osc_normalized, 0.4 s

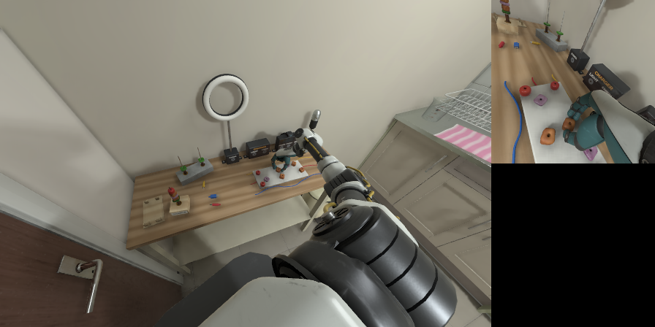R 416 -530 33, -10 24 -97, 93 37 0, 25, tips 15 27 125, 24 67 125, 6 67 125, -10 40 66, -22 39 60. Base. Head -36 47. Camera 55 -53 697, 55 -39 -74, -59 -81 0

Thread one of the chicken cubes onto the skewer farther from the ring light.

[0.001, 0.002, -0.012, 0.000, 0.000, 0.000, 0.86, 0.001, 0.005, 0.001, 0.000, -0.009, 0.001, 0.000, -0.006, 0.002, 0.000, 0.000, 0.000, 0.000, 0.000, 0.000, 0.000, 0.000, 0.000, 0.000, 0.000]
